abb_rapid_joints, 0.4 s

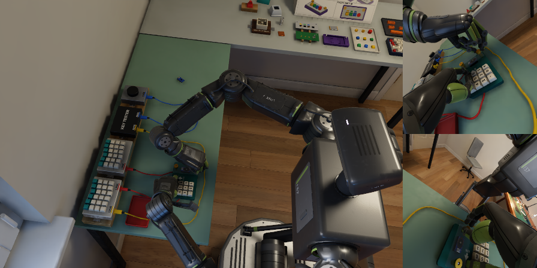R joints 92 28 -108 75 126 -102 -134, 423 -174 50, -6 1 -100, -100 3 6, 8, tips 23 38 123, 24 61 125, 6 61 125, -10 41 61, -21 39 56. L joints 50 7 -47 76 68 -75 -41, 498 -69 13, 0 -10 -99, -7 99 -10, 0, tips 33 -78 94, 29 -110 121, 6 -40 64, -10 -38 59, -22 -38 55. Torso joints 405. Base. Camera 379 390 1140, 3 -55 -84, -99 -12 4
T_ROB_R: MoveAbsJ [92.3,28.3,-108.3,75.5,126.3,-101.8,-133.6], vmax, fine, tool0;
T_ROB_R: g_MoveTo 7.9;
T_ROB_R: Set_thumb [22.7,38.4,122.6];
T_ROB_R: Set_index [23.9,61.1,125.4];
T_ROB_R: Set_middle [6.4,61.4,125.2];
T_ROB_R: Set_ring [-10.0,41.4,61.3];
T_ROB_R: Set_little [-20.9,39.2,56.0];
T_ROB_L: MoveAbsJ [50.5,7.4,-46.6,75.9,68.4,-74.8,-41.1], vmax, fine, tool0;
T_ROB_L: g_MoveTo 0.0;
T_ROB_L: Set_thumb [33.1,-78.1,94.4];
T_ROB_L: Set_index [29.0,-109.5,121.4];
T_ROB_L: Set_middle [5.7,-40.1,64.4];
T_ROB_L: Set_ring [-10.1,-37.7,58.6];
T_ROB_L: Set_little [-22.2,-37.8,54.5];
Set_torso [404.7];
Set_base [0.0,0.0,0.0];

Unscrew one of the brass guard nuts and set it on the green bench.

T_ROB_R: MoveAbsJ [91.8,45.4,-106.6,87.7,134.3,-74.0,-94.3], vmax, fine, tool0;
T_ROB_R: g_MoveTo 23.2;
T_ROB_R: Set_thumb [14.0,27.6,124.3];
T_ROB_R: Set_index [23.9,64.2,125.6];
T_ROB_R: Set_middle [6.2,64.4,125.3];
T_ROB_R: Set_ring [-9.8,41.1,64.2];
T_ROB_R: Set_little [-21.1,39.3,58.9];
T_ROB_L: MoveAbsJ [50.3,7.1,-47.8,75.1,66.8,-75.0,-40.9], vmax, fine, tool0;
T_ROB_L: Set_thumb [33.0,-78.9,94.5];
T_ROB_L: Set_index [27.2,-99.8,124.5];
T_ROB_L: Set_ring [-10.2,-37.6,58.9];
T_ROB_L: Set_little [-22.0,-37.9,54.4];
Set_torso [409.1];
Set_base [0.0,0.2,0.1];
